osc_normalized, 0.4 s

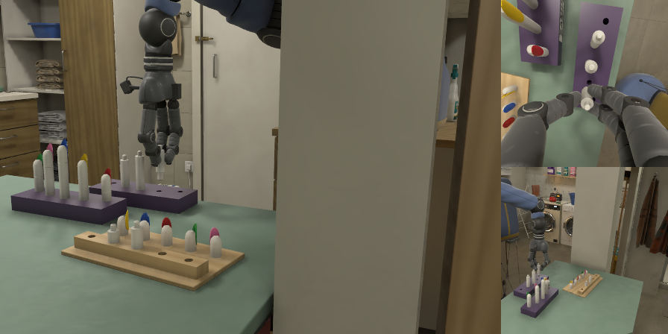R 706 -183 118, 1 0 -100, -97 -23 -1, 6, tips 0 -15 176, 15 14 178, -15 13 178. Camera 1543 560 341, -83 -51 -22, -53 85 2

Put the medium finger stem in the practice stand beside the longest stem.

[-0.025, -0.026, -0.099, -0.007, -0.006, 0.012, 1.00, 0.000, 0.000, 0.000, 0.000, 0.000, 0.000, 0.000, 0.000, 0.000]
